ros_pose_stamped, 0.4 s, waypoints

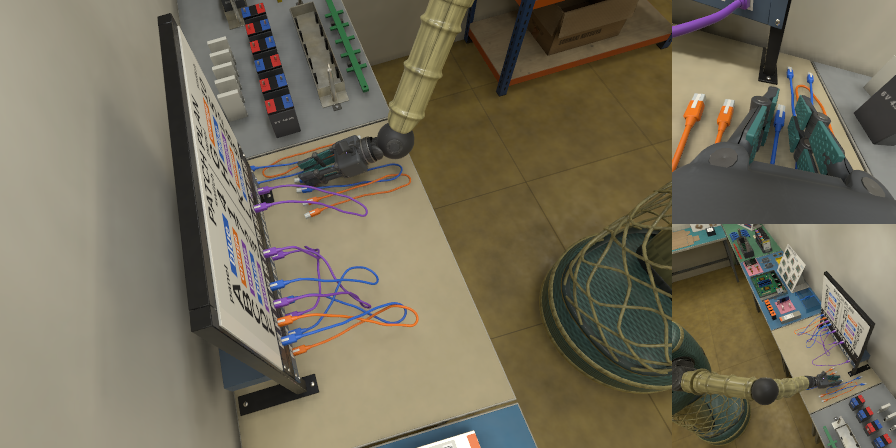R 868 -597 852, 88 -33 -34, -35 -94 0, 25. Base. Camera 981 39 1757, -11 -46 -88, -89 43 -12
pose: {position: {x: 0.8681, y: -0.5968, z: 0.8518}, orientation: {x: 0.806, y: -0.147, z: 0.563, w: 0.104}}
gripper: {position: 0.0246}
base: {forward: 0.0000, left: 0.0000, turn_left: 0.000}

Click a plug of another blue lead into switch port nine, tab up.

pose: {position: {x: 0.8682, y: -0.5970, z: 0.8516}, orientation: {x: 0.806, y: -0.149, z: 0.564, w: 0.101}}
gripper: {position: 0.0000}
